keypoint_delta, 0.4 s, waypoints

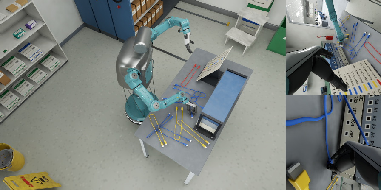R 309 1712 809, 1 69 -72, 100 0 1, 5, tips 15 32 125, 16 59 127, 7 44 74. L 325 1350 1301, 58 79 -18, 30 0 95, 96, tips 15 12 123, 21 -106 124, 4 -106 125. Base. Camera 2526, -7 85 52, 100 9 0

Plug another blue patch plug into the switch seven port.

R500501500504499500495499500t501514495i502485494m500500497 L500500500 B500500500
